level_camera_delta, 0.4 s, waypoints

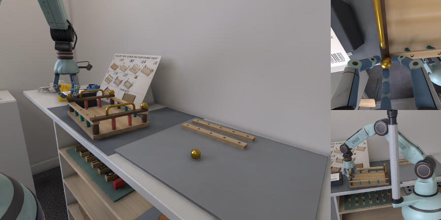R -407 189 797, 0 100 0, 6 0 -100, 30, tips 0 -23 147, 20 12 147, -20 12 147. Base. Camera 284, 1 30 96, 100 -3 0

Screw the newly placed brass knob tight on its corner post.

R500500500500500500479t500509498i493495498m507495498 B500500500
